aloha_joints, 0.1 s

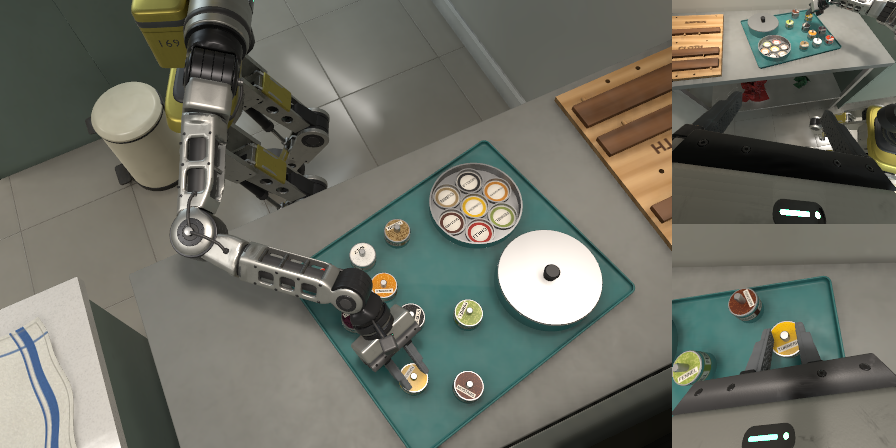R joints -21 73 23 80 -135 50 42, 413 -720 56, 50 -53 -68, -73 -68 0, 31. L joints 67 54 -19 113 -63 90 -23, 377 163 347, 18 -80 -58, -98 -12 -13, 110. Torso joints 360. Camera 374 -933 1142, -9 43 -90, 100 2 -9
[1.161, 0.945, -0.339, 1.979, -1.105, 1.566, -0.405, 1.00, -0.362, 1.270, 0.402, 1.391, -2.355, 0.867, 0.726, 0.29, 0.360]

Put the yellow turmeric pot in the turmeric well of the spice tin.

[1.161, 0.945, -0.339, 1.979, -1.105, 1.566, -0.405, 1.00, -0.359, 1.273, 0.400, 1.386, -2.343, 0.868, 0.720, 0.00, 0.360]
